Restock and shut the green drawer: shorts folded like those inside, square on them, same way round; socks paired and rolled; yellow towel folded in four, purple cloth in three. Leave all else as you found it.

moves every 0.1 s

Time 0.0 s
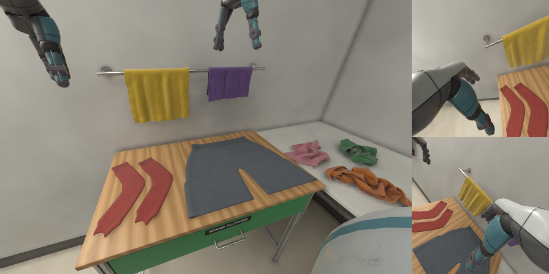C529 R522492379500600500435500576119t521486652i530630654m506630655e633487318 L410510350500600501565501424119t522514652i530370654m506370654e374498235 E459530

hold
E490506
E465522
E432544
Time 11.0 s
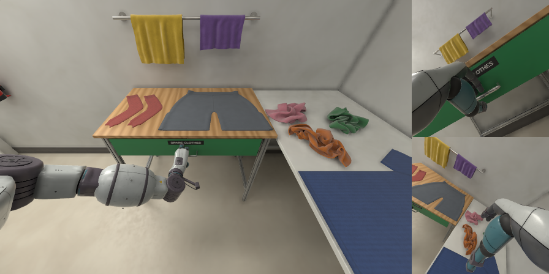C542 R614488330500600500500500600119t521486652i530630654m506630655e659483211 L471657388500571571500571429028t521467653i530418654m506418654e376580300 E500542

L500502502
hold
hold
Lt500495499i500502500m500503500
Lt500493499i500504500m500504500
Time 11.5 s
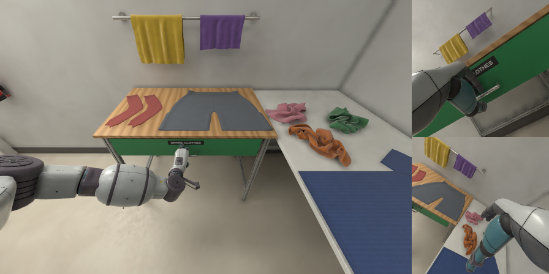C542 R614488330500600500500500600119t521486652i530630654m506630655e659483211 L471658389500571571500571429025t521465653i530419654m506419654e376581300 E500542

Lt500494500m500505500
Li500504500m500505500
Lt500497500i500504500m500505500
Lt500496500i500504500m500505500
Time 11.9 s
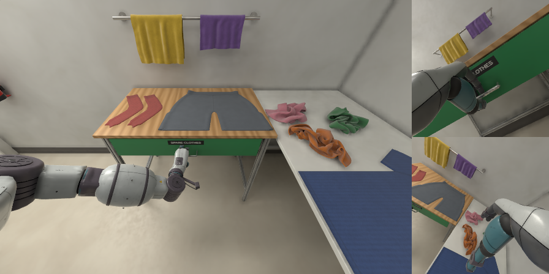C542 R614488330500600500500500600119t521486652i530630654m506630655e659483211 L471658389500571571500571429014t521459653i530424654m506425654e376581300 E500542

Lt500496500i500504500m500505500
Lt500496500i500504500m499500500
Lt500496500i500504500m500499500
Lt500496500i500499500
Lt500500499i500501500m500501500
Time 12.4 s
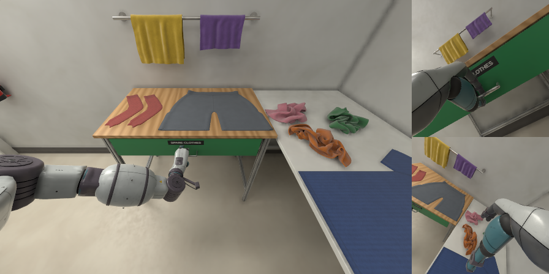C542 R614488330500600500500500600119t521486652i530630654m506630655e659483211 L471657389500571571500571429008t521454653i530426655m506426655e376581300 E500542

Lt501489496i500509497m500505498
Lt502478491i500518493m500509496
Lt504470488i499522491m501511495
hold
Lt503472488
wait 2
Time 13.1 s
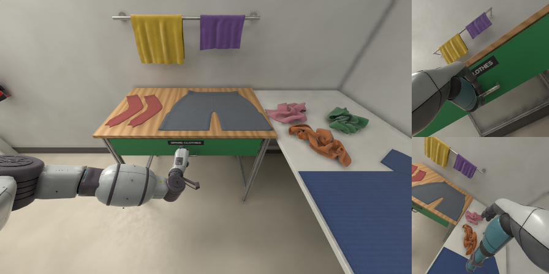C542 R614488330500600500500500600119t521486652i530630654m506630655e659483211 L471658389500571571500571429004t521452652i528428654m506428654e376581300 E500542

L500500496
L500500491
L500500487
L500500485e496500497
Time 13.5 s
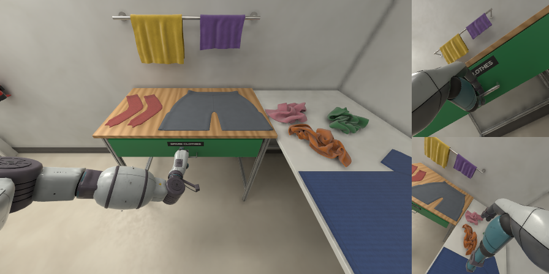C542 R614488330500600499500501600119t521486652i530630654m506630655e659483211 L471658385500571571500571429004t521452652i528428654m506427654e376581299 E500542

L500500483e496499497
L500500480e495501495
L500500476e494502494
L500500473e493503493
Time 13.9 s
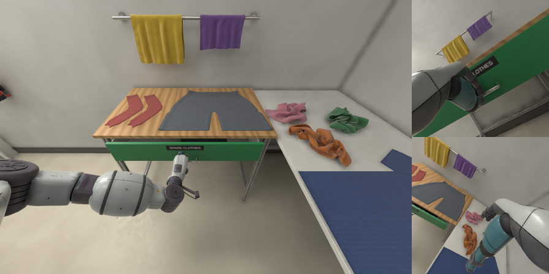C542 R614488330500600499500501600119t521486652i530630654m506630655e659483211 L471658378500571571500571429004t521452652i528428654m506427654e374582298 E500542

L500500470e493504492
L500500467e493505491
L500500465e493505491
L500500464e493506490
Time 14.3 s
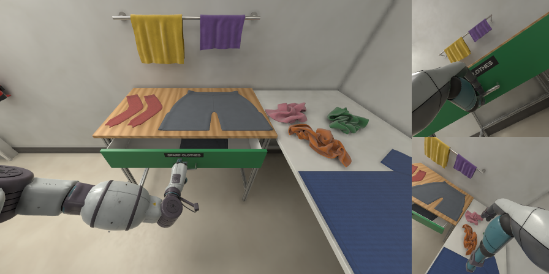C542 R614488330500600499500501600119t521486652i530630654m506630655e659483211 L471658364500571571500571429004t521452652i528428654m506427654e371584294 E500542

L500500463e493506490
L500499462e494507490
L500499462e494507490
L500500462e495508490
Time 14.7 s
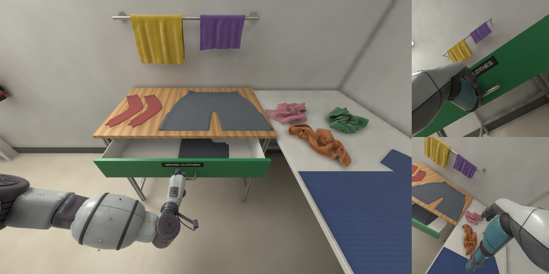C542 R614488330500600499500501600119t521486652i530630654m506630655e659483211 L471658351500571571500571429004t521452652i528428654m506427654e369587290 E500542

L500499462e495509490
L500499463e496509491
L500499465e495511487
L500499467e492516479
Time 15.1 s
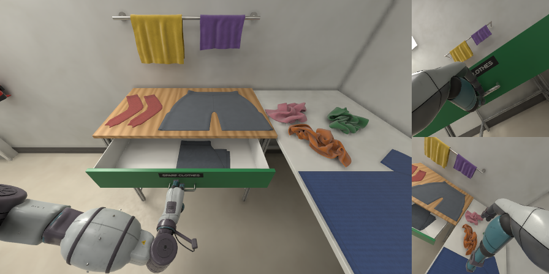C542 R614488330500600500500500600119t521486652i530630654m506630655e659483211 L471658334500571571500571429004t521452652i528428654m506427654e367591286 E500542

L500499469e492516480
L500499471
L500499475e495512484
L500499478e493513479
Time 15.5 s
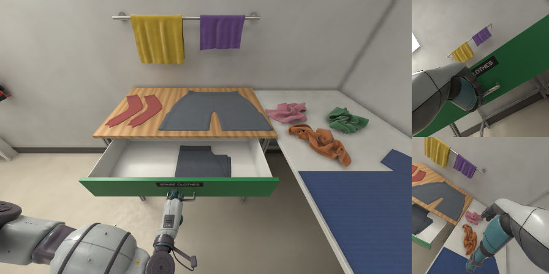C542 R614488330500600500500500600119t521486652i530630654m506630655e659483211 L471658323500571570500570429004t521452652i528428654m506428654e365597278 E500542

L500499481
L500499483
L500499485
L500499486i501522490
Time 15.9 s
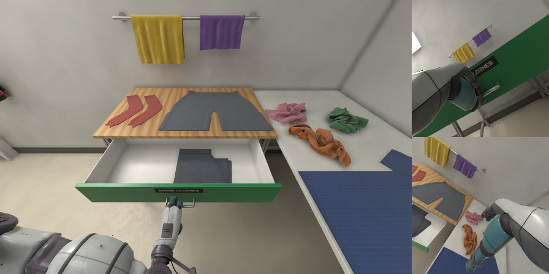C542 R614488330500600500500500600119t521486652i530630654m506630655e659483211 L471658317500571571500571429004t521452652i528428654m506427654e364600273 E500542

L500499488
L500499489e497506491
L500499493500501500500
Lt502473488i497521491m500510495
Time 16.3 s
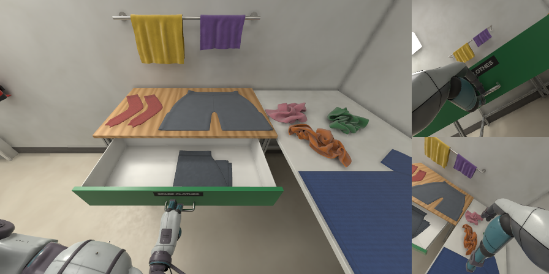C542 R614488330500600500500500600119t521486652i530630654m506630655e659483211 L471658314500571571500571429004t522452652i532429654m506428654e363602270 E500542

hold
hold
L500499496
L500499492
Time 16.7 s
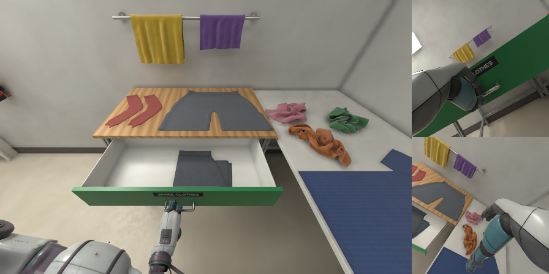C542 R614488330500600499500501600119t521486652i530630654m506630655e659483211 L471658313500571571500571429004t521452652i529428654m506428654e363602270 E500542

L500499490
L500499490e498506489
L500499491e496508485
L500499491e497507486
